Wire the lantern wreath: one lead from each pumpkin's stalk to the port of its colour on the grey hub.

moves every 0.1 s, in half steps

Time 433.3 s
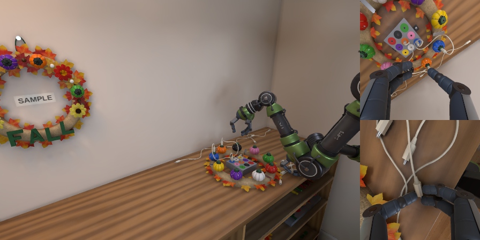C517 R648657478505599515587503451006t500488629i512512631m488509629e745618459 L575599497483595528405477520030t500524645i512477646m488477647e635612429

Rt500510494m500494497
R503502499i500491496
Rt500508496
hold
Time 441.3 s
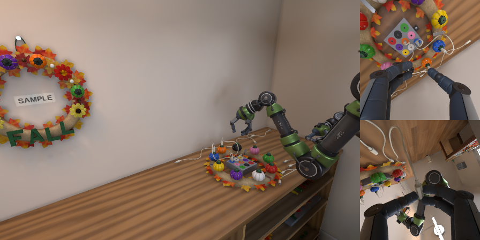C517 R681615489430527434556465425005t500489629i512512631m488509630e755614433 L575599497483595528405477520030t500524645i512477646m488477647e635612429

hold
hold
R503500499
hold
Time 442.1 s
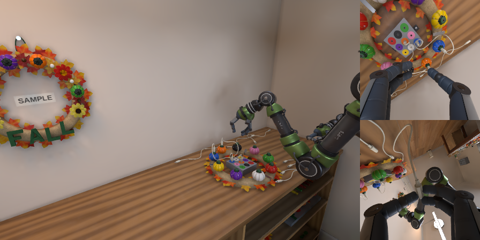C517 R682614490427524436555465424005t500489629i512512631m488509630e755613430 L575599497483595528405477520030t500524645i512477646m488477647e635612429

hold
hold
hold
R511486515 L508500508500504511500
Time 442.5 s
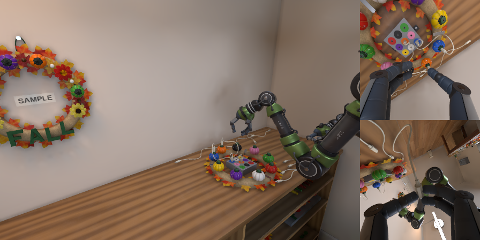C517 R682614490427524436555465424005t500489629i512512631m488509630e755613431 L575599497483595528405477520030t500524645i512477646m488477647e635612429

R523472533 L515500517500506522500
R533456555500502500500 L523502527498510532500
R541446567 L528502531498512536500
R548432576500504500500i500490493m500492494 L533504535498514540500
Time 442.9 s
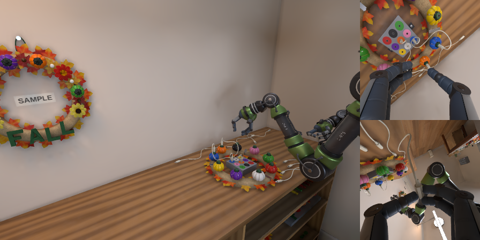C517 R686609497426524437554465424005t500489629i512512631m488509630e751615437 L577599501472592528409465524030t500524645i512477646m488477647e639614426

R552422582501506498500 L534504538497514544500
R555412586499510497500 L533506540498514547500
R553404587500516496500 L535504541497514549500
R549394585500522496500 L535506541497516549500
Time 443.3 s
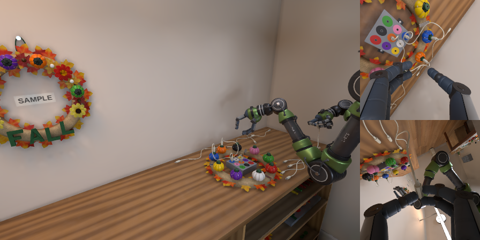C517 R693596511423524441550464421005t500488629i512511630m488509630e747618454 L582600507453583529423445531030t500524645i512477646m488477647e645615421

R541386580500528496500 L535506541497516549500
R529378575501534498500 L535506541497516549500
R514374571500538500500 L534506542498516547500
R497372566501540503500 L533506542498516547500
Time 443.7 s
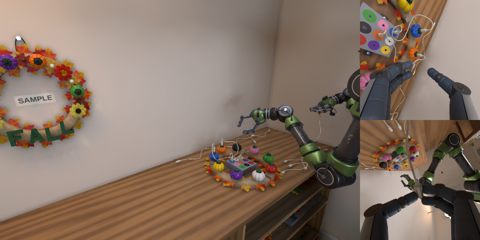C517 R698578524415526454535463414005t500488629i512511630m488509630e748617472 L587600514435569532442428538030t500524645i512477646m488477647e649617416

R479372565500538504500 L533506542497516549500
R462376564501532507500 L533506540497518549500
R449380565502522505500 L533508540497518549500
R439388568500514504500 L533506540497516549500
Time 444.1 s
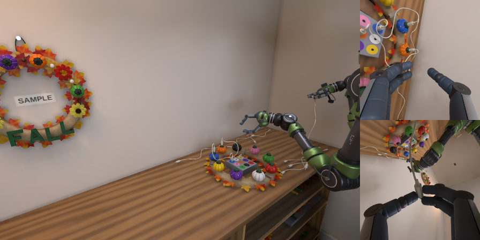C517 R694559535408524470520465409005t500488629i512511630m488509630e748612490 L591601521422551537466417544030t500524645i512477646m488477647e651617412

R434396570 L531508541497516549500
R432406569 L531508541496516546500
R434414566 L531508539496516546500
R441426558 L530506536497516544500
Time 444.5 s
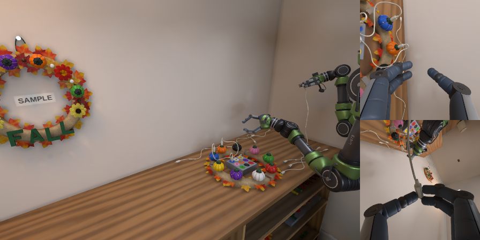C517 R685545545407524473518464408005t500488629i512511630m488509630e742603510 L595602527415533542489413547030t500524645i512477646m488477647e652617411

R449438550 L527506533498514542500
R465460533 L520504524498512530500
hold
R491490505 L505498504i500501500
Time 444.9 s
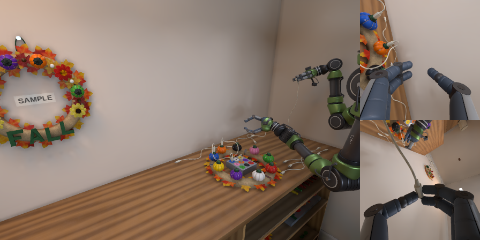C517 R677536553407524473518464408005t500488629i512511630m488509630e737596519 L599602533414516548511414549030t500524645i512477646m488477647e652617412

hold
hold
hold
hold
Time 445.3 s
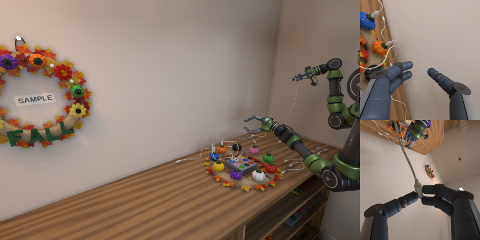C517 R676536553406523473517465408005t500488629i512511630m488509630e737596519 L600602533414515548512414549030t500524645i512477646m488477647e652617411

hold
hold
R498500495 L497498497
hold
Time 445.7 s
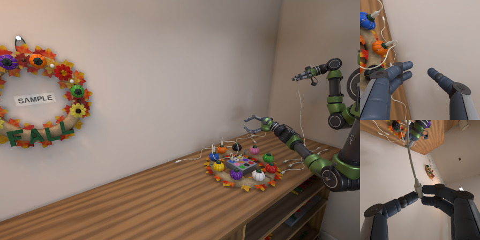C517 R676536553406523473517465408005t500488629i512511630m488509630e737596519 L599602533414515548512414549030t500524645i512477646m488477647e652617412

Ri500491494m500491493
R500498496
hold
hold
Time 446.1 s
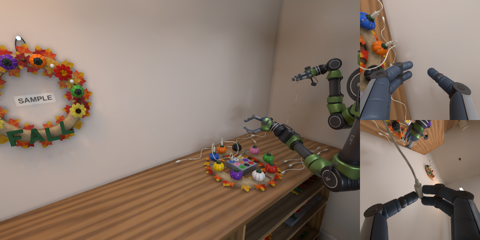C517 R676536553406523473517465408005t500488629i512511630m488509630e737596519 L599602533414515548512414549030t500524645i512477646m488477647e652617411

hold
hold
hold
hold
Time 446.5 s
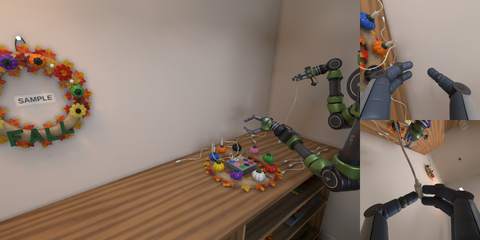C517 R676536553406523473517465408005t500488629i512511630m488509630e737596519 L599602533414515548512414549030t500524645i512477646m488477647e652617411

hold
hold
R486522496495498496500
R472546495490498494500
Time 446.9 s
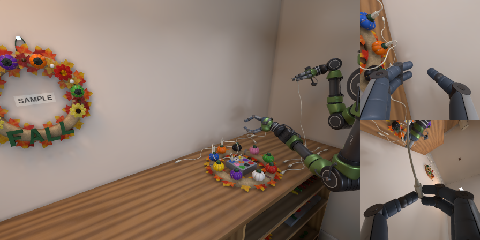C517 R676536553407524473517464408005t500488629i512511630m488509630e737596519 L599602533414515548512414549030t500524645i512477646m488477647e652617411

R457570493481496488500
R447584491474496485500
R441596491469494481500
R438602492465492479500
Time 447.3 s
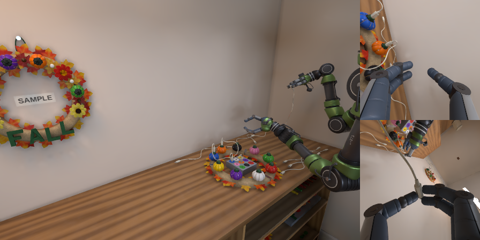C517 R669549552409526468516452414005t500488629i512511630m488509630e733600513 L599602533414515548512414549030t500524645i512477646m488477647e652617411

R437608491464492476500
R436608493462492476500
R436608493461492475500
R436608493461492475500
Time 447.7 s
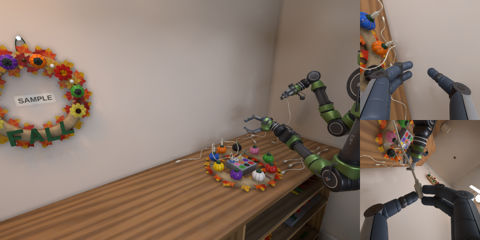C517 R659566551414530458513434426005t500488629i512511630m488509630e729602508 L599602533414515548512414549030t500524645i512477646m488477647e652617411

R436608493461494475500
R437606491461494475500 L506500496499500502500
R438606492461492475500 L526504494492504503500
R438606492461492475500 L551508491484506506500
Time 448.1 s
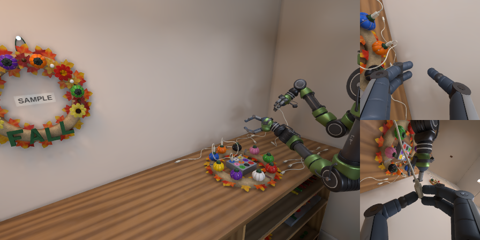C517 R649583550420531448506418443005t500488629i512511630m488509630e724602506 L600603533414515549513414550030t500524645i512477646m488477647e652617411

R438604492462492476500 L576514488478510512500
R438604492462494476500i500492495 L592518488472514514500
R438604492462494476500 L602522490471516518500
R440604493462494476500 L606526494469518517500
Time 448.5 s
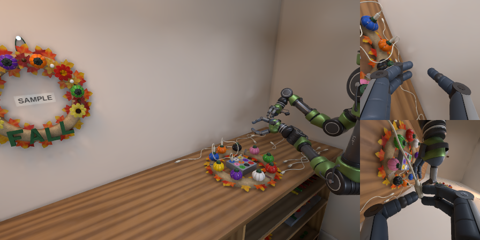C517 R640597549426529439498409459005t500488629i512511630m488509630e719600507 L611605532416516551520421558030t500524645i512477646m488477647e653618406

R442600493462492476500 L608532500470520520500
R444598494464492476500 L605538509472520521500
R447592493466494477500 L584546526477518519500
R453582493469494481500 L562548539483512515500
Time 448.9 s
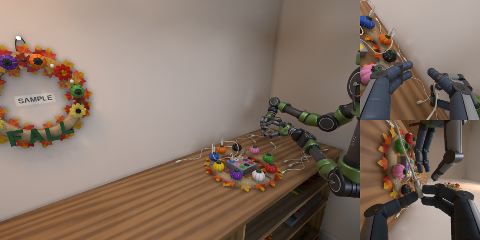C517 R631613548433524430487403479005t500488629i512511630m488509630e712593512 L628610533419516557534435567030t500524645i512477646m488477647e653618404

R466558492478496484500 L536538534490508509500
R483532495
hold
hold
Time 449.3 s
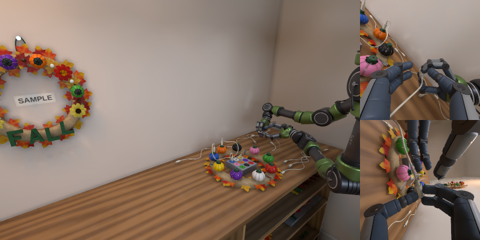C517 R626622548436521426480403490005t500488629i512511630m488509630e707588516 L633616538421515559540440569030t500524645i512477646m488477647e654618407

hold
hold
L509522525499492502500t500496500i500503500m500504499
L516542546499486502500t500494498i500504499m500506498
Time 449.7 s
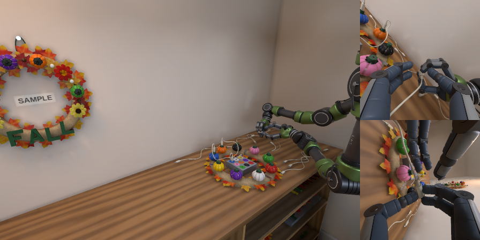C517 R626623547436521426479403490005t500488629i512511630m488509630e707587516 L633616538421516559540441569030t500524645i512477646m488477647e654618408

L517544548499486502500t500498500i500502500m500503499
L510530534499488502500t500493498i500505499m500506499
Lt500485494i500512496m500512496
Lt500498500i500502500m500502500
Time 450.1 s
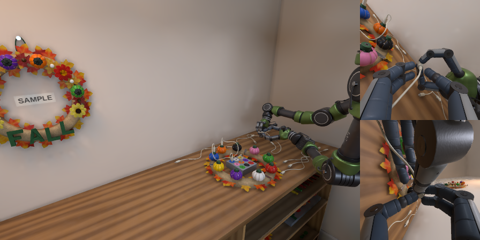C517 R626623548436521426479403490005t500488629i512511630m488509630e707588516 L635622545416515553536442573012t500514643i512484645m488485645e656616418

Lt500506503i500497502m500496502
hold
hold
hold
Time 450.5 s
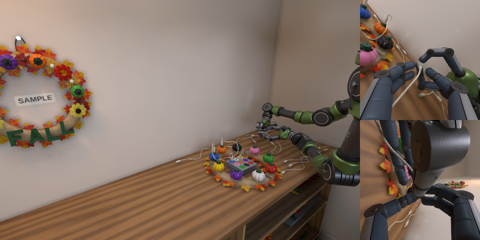C517 R626623547436521426479403490005t500488629i512511630m488509630e707588516 L635623545416515553536441573020t500519646i512482647m488482647e657616419

Li500499500m500499500
Lt500495500i500505500m500505500
Lt500494500
L501500498500502500500t500494500i500506500m500505500
Lt500494500i500506500m500506500
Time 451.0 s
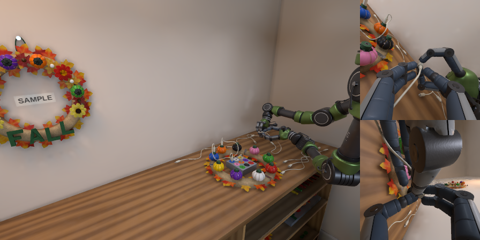C517 R626623548436521426479403490005t500488629i512511630m488509630e707588516 L635623545416515553536442573012t500515646i512486647m488486647e657616419

Lt500494500i500506500m500506500
Lt500494500i500506500m500506500
Lt500494500i500501500m500506500
Lt500499499m500506499
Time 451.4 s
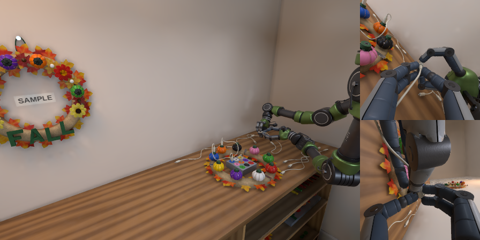C517 R626623548436521426479403490005t500488629i512511630m488509630e707587516 L635623545417515553536442573001t500509646i512490648m488492647e656616418

Lt500500499m500506500
L499498497i500501499m500506500
Lt500492497i500507497m500503498
hold
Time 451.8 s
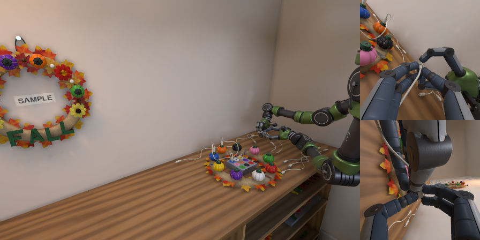C517 R626623548436521426479403490005t500488629i512511630m488509630e707588516 L635623545417515553536442573000t500509646i512489647m488498647e656616418

hold
L501498498
hold
hold
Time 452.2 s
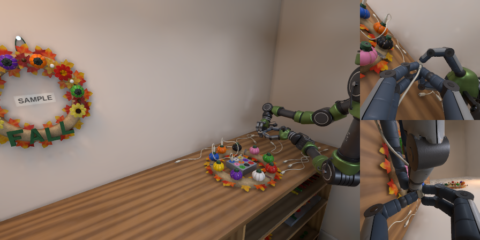C517 R626623548436521426479403490005t500488629i512511630m488509629e707588516 L635623545417515553536442573000t500506645i512490647m488497646e656616418

L501498498502500501500
hold
hold
hold
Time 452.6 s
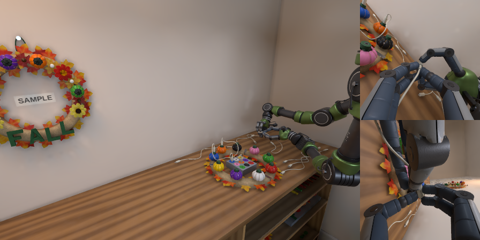C517 R626623548436521426479403490005t500488629i512511630m488509629e707588516 L635623545417514553536441572000t500506645i512490647m488497646e656616418

Lt500493497i500507497m500504498
hold
Lt500492496i500508497m500505498
hold
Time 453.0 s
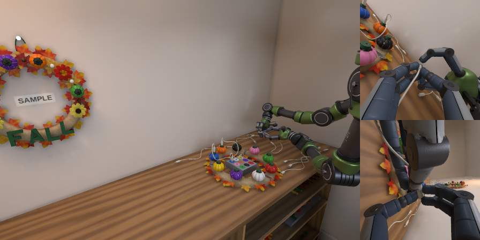C517 R626623548436521426479403490005t500488629i512511630m488509629e707588516 L635623545417514553536441572000t500506645i512490646m488497645e656616418

Lt500490496i500509497m500506498
Lt500490495i500510496m500506497
hold
Rt500508496i500493496 Lt500489494i500511495m500507496
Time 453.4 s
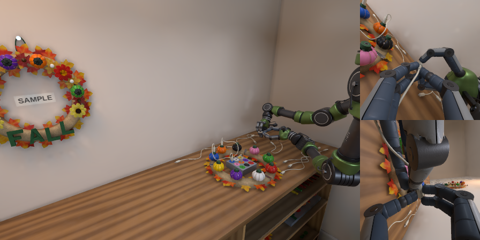C517 R626623548436521426479403490005t500488629i512511630m488509629e707588516 L635623545417514553536441572000t500505644i512490647m488498645e656616418

L502496496t500492496i500509497m500504498
L502496496500498500500t500501499i500502499m500495500
Lt500510501i500495500m500488501
Lt500512501i500494500m500487501
